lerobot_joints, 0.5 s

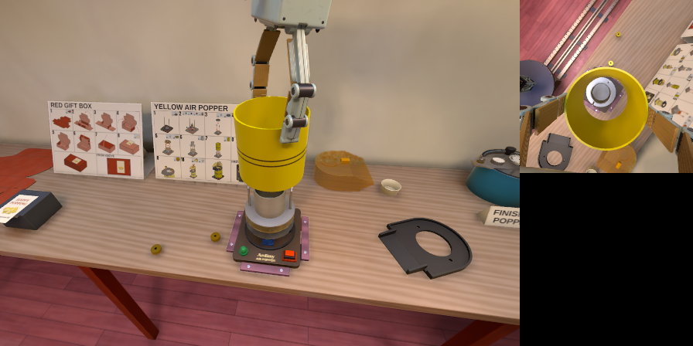R joints -29 23 100 9 55 -94, 638 395 338, -4 13 -99, 88 47 2, 150. Torso joints 52. Base. Camera 202 349 545, 77 13 -62, 14 -99 -3
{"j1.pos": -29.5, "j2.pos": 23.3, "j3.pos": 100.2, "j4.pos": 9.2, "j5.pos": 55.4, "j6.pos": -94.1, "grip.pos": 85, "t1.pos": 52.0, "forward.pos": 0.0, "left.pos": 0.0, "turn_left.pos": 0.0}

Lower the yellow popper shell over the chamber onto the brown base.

{"j1.pos": -30.2, "j2.pos": 23.3, "j3.pos": 102.0, "j4.pos": 9.8, "j5.pos": 54.8, "j6.pos": -95.6, "grip.pos": 80, "t1.pos": 52.0, "forward.pos": 0.0, "left.pos": 0.0, "turn_left.pos": 0.0}
